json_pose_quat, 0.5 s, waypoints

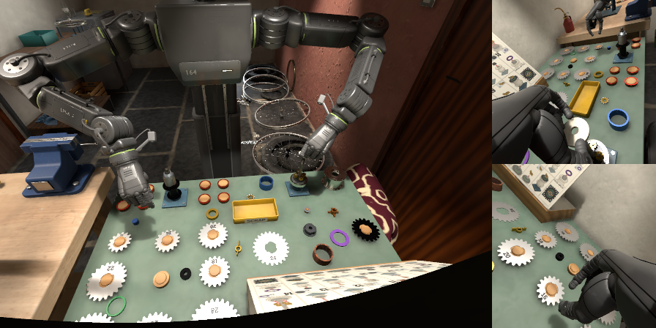R 470 -184 931, -3 12 -99, 97 26 1, 10, tips 13 23 105, 13 55 105, 5 37 62, -9 34 55, -18 33 50. L 364 268 959, -25 -24 -94, -70 71 1, 20, tips 14 -16 91, 14 -60 92, 5 -37 57, -8 -35 50, -18 -34 45. Base. Camera 886 24 1404, -74 9 -66, 12 99 0
{"right": {"position": [0.470, -0.184, 0.931], "rotation": [0.048, -0.608, -0.792, -0.040], "gripper": 0.010, "thumb": [0.013, 0.023, 0.105], "index": [0.013, 0.055, 0.105], "middle": [0.005, 0.037, 0.062], "ring": [-0.009, 0.034, 0.055], "little": [-0.018, 0.033, 0.050]}, "left": {"position": [0.364, 0.268, 0.959], "rotation": [0.163, 0.375, -0.910, 0.064], "gripper": 0.020, "thumb": [0.014, -0.016, 0.091], "index": [0.014, -0.060, 0.092], "middle": [0.005, -0.037, 0.057], "ring": [-0.008, -0.035, 0.050], "little": [-0.018, -0.034, 0.045]}, "base": [0.000, 0.000, 0.000]}

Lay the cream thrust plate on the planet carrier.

{"right": {"rotation": [0.045, -0.608, -0.791, -0.039], "thumb": [0.012, 0.024, 0.105], "index": [0.013, 0.056, 0.105], "middle": [0.005, 0.037, 0.061], "little": [-0.017, 0.033, 0.049]}, "left": {"position": [0.366, 0.266, 0.951], "rotation": [0.162, 0.375, -0.911, 0.064], "gripper": 0.016, "thumb": [0.014, -0.020, 0.090], "index": [0.014, -0.056, 0.091], "middle": [0.005, -0.037, 0.056], "little": [-0.017, -0.034, 0.045]}, "base": [0.000, 0.001, 0.000]}
